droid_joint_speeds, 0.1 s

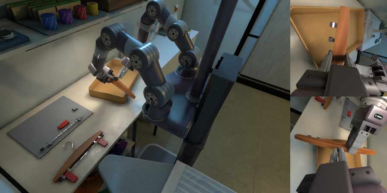R joints 1 41 7 120 92 43 151, 442 -39 993, 19 68 -70, 79 32 52, 8. L joints -6 35 31 89 80 41 -70, 493 1 978, 16 -66 -73, -15 -75 64, 40. Torso joints 786. Base. Camera -137 708 1678, 33 -66 -67, -85 -51 8

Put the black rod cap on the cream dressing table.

[0.01, 0.00, 0.00, 0.01, 0.00, 0.02, 0.18, 1.00, 0.00, 0.00, 0.00, 0.00, 0.00, 0.00, 0.00, 0.67, 0.000, 0.000, 0.000, 0.00]
